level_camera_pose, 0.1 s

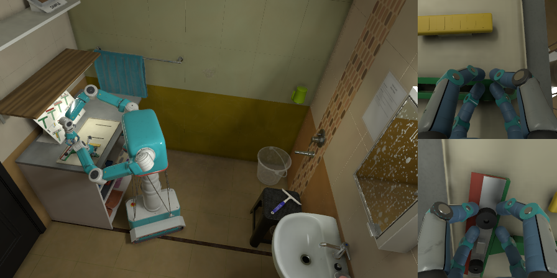R -947 1506 1490, 0 100 0, 70 0 -71, 34, tips 0 -23 123, 23 0 123, 0 24 123, -23 0 123. L -773 1504 1410, 8 82 57, 79 -40 46, 13, tips 0 13 123, 13 0 123, 0 -14 123, -13 0 123. Base. Camera 1541, 5 68 73, 100 -7 0
R263877623500600500570500429034t500500500i500500500m500500500r500500500 L307876603508582557579460546013t500500500i500500500m500500500r500500500 B500500500

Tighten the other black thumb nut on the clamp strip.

R263877623500600500594500467035t500499500m500501500r499500501 L307877602508582557579460546016m500497501r492500503
